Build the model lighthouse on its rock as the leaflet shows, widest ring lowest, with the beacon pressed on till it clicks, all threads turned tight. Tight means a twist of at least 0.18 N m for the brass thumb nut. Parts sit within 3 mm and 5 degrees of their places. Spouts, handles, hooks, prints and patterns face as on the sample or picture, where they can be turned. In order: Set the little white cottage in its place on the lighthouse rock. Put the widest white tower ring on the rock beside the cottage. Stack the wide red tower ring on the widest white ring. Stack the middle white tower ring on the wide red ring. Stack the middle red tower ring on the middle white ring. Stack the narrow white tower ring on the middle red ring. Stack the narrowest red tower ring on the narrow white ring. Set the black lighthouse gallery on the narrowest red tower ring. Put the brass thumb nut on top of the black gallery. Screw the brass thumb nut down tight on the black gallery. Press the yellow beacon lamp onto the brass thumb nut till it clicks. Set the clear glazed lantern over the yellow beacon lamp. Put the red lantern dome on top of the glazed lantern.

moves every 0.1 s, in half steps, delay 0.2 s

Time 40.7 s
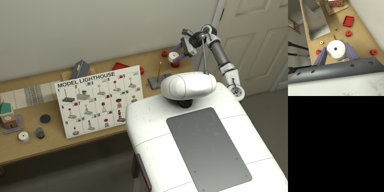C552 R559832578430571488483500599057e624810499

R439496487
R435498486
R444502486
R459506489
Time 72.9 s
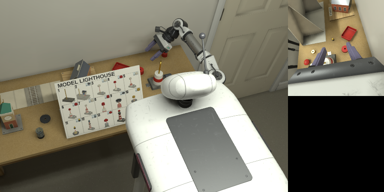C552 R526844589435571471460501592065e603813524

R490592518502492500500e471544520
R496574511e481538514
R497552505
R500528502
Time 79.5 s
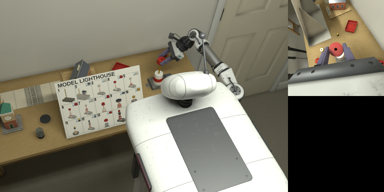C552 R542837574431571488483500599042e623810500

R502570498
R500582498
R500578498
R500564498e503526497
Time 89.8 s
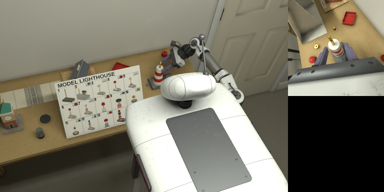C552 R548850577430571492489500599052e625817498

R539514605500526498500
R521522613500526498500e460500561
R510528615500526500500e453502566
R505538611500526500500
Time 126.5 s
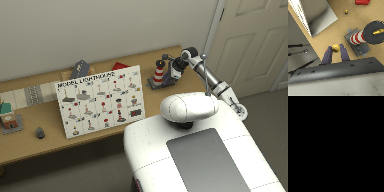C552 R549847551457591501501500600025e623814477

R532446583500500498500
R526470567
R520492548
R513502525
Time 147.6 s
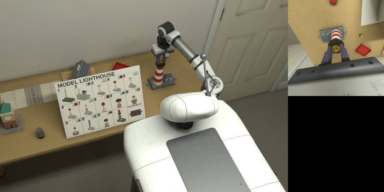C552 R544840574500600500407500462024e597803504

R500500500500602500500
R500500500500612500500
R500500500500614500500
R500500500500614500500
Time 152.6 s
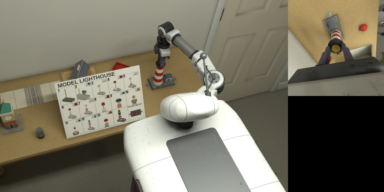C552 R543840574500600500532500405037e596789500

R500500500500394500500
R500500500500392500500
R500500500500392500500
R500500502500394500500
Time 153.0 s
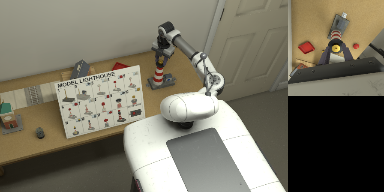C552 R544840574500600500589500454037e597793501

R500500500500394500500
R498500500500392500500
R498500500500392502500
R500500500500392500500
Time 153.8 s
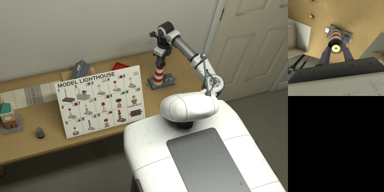C552 R543840574500600500548500588037e597800503

R500500500500392502500
R500498500500392500500
R502500500500394500500
R500500500500394500500
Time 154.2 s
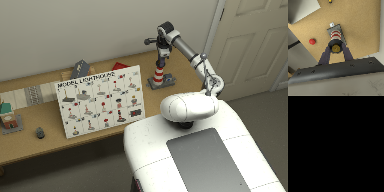C552 R543840574500600500473500596037e597800503

R500500500500392500500e499488498
R500500500500392500500
R500500500500392500500
R500502500500394500500
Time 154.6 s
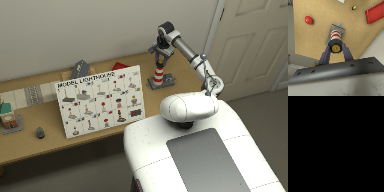C552 R543840574500600500414500550037e597801503

R500500500500394500500
R500498500500416500500
R500500500500456500500
hold
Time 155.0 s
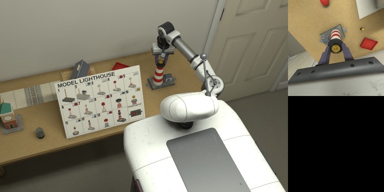C552 R544840574500600500403500476037e598802503

hold
R500500500500500500477
hold
hold
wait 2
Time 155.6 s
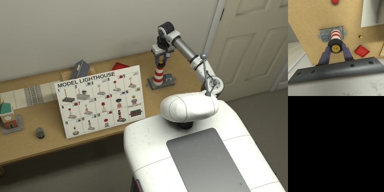C552 R544840574500600500409500457037e598803504

hold
hold
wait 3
R500500500500544500500
R500500500500586500500
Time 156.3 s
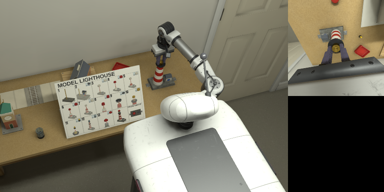C552 R544840574500600500409500458024e598803504

R500500500500606500500
R500500500498606500500
R500500500498608500500
R500500500500608500500
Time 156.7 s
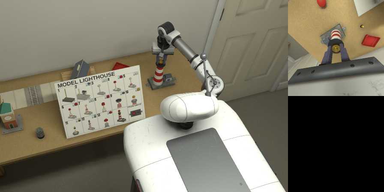C552 R544840574500600500400500505024e598801503

R500500500500608498500
R500500500500606498500e497476493
R500500500500606500500
R500500500500608500500
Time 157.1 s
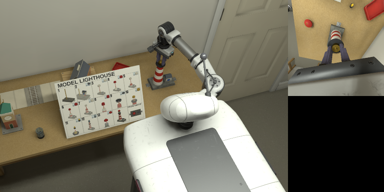C552 R544840574500600500432500573024e597798503

R500500500500608500500
R500502500500608500500
R500502500500608500500
R500502500498608500500
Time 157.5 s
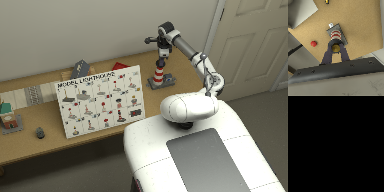C552 R544840574500600500502500600024e597794501

R500502500498606500500
R500502500498606500500
R500502500500608500500e499490498
R500502500500606498500e501504502
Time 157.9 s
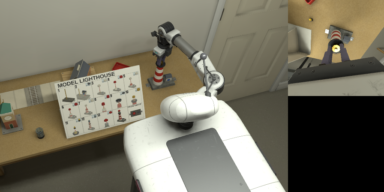C552 R543840574500600500571500570024e596790500

R500502500500592498500
R500502500500578500500
R500502500500572500500
R500500500500570500500e502510502
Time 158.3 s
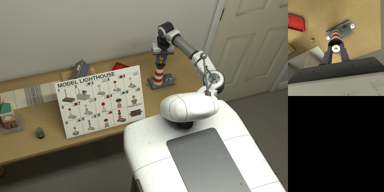C552 R543840574500600500600500499025e596788500

R500500500500570500500
R500500500500568500500
R500500500500570500500
R500500500498570500500e498496500
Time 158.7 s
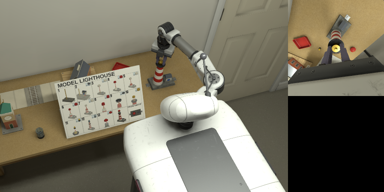C552 R543840574500600500591500457025e596789500

R500500500498570500500e503514505
R500500500500564500500
R500500500500542500500
hold
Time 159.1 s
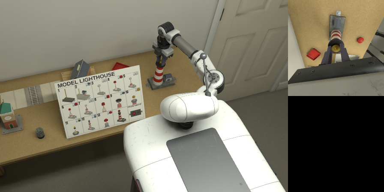C552 R543840574500600500559500420025e596789500

hold
hold
R500500500500502500513
hold
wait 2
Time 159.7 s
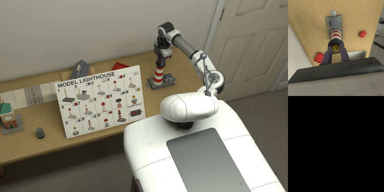C552 R543840574500600500544500410024e596789500

hold
hold
hold
hold
R492482498500490500500
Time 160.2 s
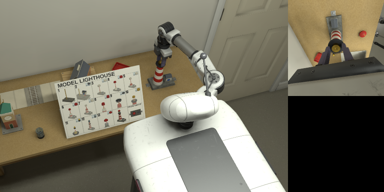C552 R543840574500600500544500410037e596789500

R478466497498480502500
R456462494497472503500
R436470493497466505495
R426486493497462505500
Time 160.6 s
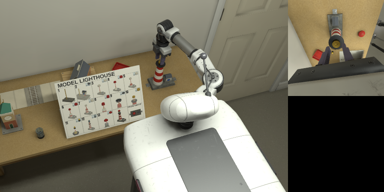C552 R540836574499600499552500414037e594788500

R421504494497462505500
R425524497497462505500
R429540498495462505500
R439552496495462503500
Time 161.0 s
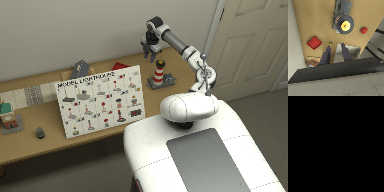C552 R523835572496600495575500434032e585789507

R446560496495462503500
R456566496495462503500
R462570495495464503500
R470574495495464503500
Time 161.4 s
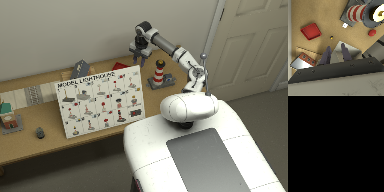C552 R513845572496599491589500454032e580795512

R477576495495462503500
R483576494493464503500
R489572495494466501500
R495558497496472501500
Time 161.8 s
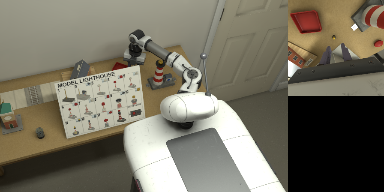C552 R507861571497599486598500480032e575804516

R498542498498480502500
R500520498500490500500
hold
hold
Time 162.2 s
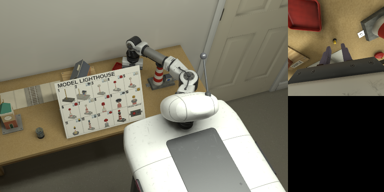C552 R506872570499598482600500497032e573811518

R500500500
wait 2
R497522497
R495542495e502530502
R495552495e499534504
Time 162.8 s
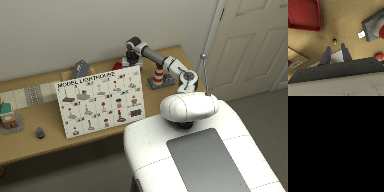C552 R505872570500598483600500498032e573811518

R499544498
R500526500
hold
hold
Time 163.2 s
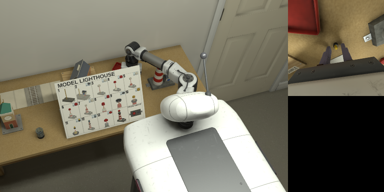C552 R505882569500598483600500498032e573817519

hold
hold
R500500500500500500474
hold
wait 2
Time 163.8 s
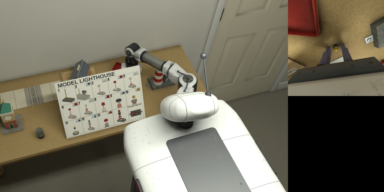C552 R505883569500598483600500498032e573817519

hold
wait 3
R502486500500492500500
R503470503500482500500
R507456504500472500500
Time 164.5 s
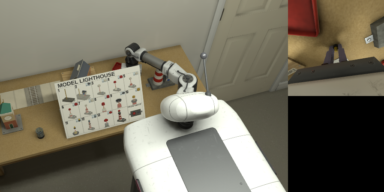C552 R505883569500598483600500498015e573817519

R509450504500466500500
R513444507500464500500
R512444509500462500500
R514444509500462500500
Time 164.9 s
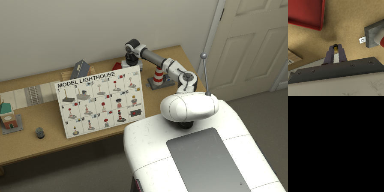C552 R506875570503599483599500516015e572813519

R513444507500462500500
R513444507500464500500
R515444507498464500500
R515446506498462500500
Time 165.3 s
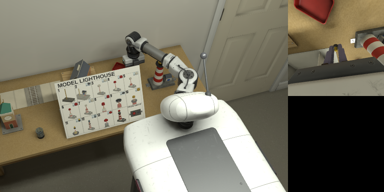C552 R509863572507599485591500542015e571807518

R515446506500462500500
R519446504500462500500
R521446505500464500500
R524448503500464500500
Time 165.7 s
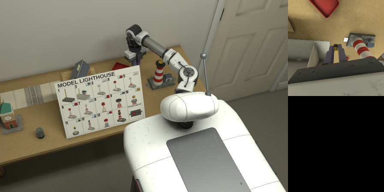C552 R512851573511598486576500565015e570802517

R526448504500464500500
R532452503500462498500
R536454502500462500500
R543462502500462500500
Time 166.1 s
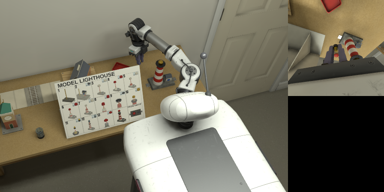C552 R517840573514598490556501583015e572796515

R547468501500464500500
R551476501500464500500
R555484500500462500500
R557494501500462500500
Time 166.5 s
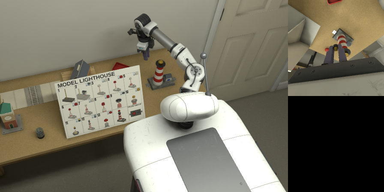C552 R525832574516598495532500595015e577792512

R555500500500464500500
R553510502498464500500
R547518503498466500500
R533522501500474500500
